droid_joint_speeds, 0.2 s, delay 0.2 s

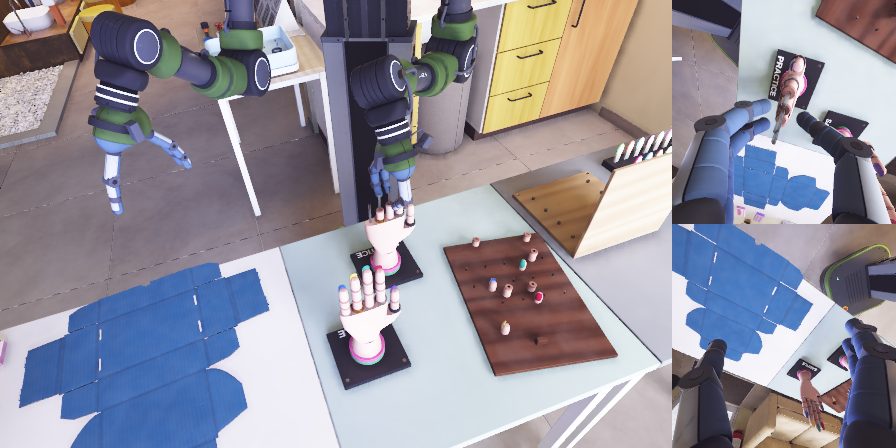R joints 3 14 115 -11 -91 -167, 565 -269 353, -1 0 -100, -94 35 0, 126, tips 0 -75 146, 12 74 147, -12 74 147. L joints -19 -8 120 -27 -95 -126, 410 139 229, -11 -11 -99, 74 65 -15, 28, tips 0 23 145, 12 -22 147, -12 -22 146. Torso joints 800. Base. Camera 1031 237 792, -67 -24 -71, -24 97 -10

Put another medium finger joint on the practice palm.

[0.00, 0.00, 0.00, 0.00, 0.00, 0.00, 0.00, 0.000, 0.000, 0.000, 0.000, 0.000, 0.000, 0.000, 0.000, 0.000, 0.38, -0.13, 0.18, 0.07, 0.05, -0.27, 0.73, 0.000, 0.000, 0.000, 0.000, 0.000, 0.000, 0.000, 0.000, 0.000, 0.000, 0.000, 0.000, 0.00]
